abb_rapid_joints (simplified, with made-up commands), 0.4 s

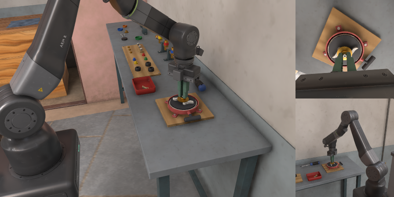R joints -22 45 80 0 56 166, 581 136 72, -1 0 -100, 58 -81 0, 10. Torso joints 470. Base. Camera 309 -584 542, 15 83 -53, 97 -22 -6
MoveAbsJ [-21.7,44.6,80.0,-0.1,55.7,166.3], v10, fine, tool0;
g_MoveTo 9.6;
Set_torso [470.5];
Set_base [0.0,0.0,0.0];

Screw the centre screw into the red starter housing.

MoveAbsJ [-21.7,44.5,80.2,-0.2,55.4,165.5], v10, fine, tool0;
g_MoveTo 24.6;
Set_base [0.0,-0.1,0.0];
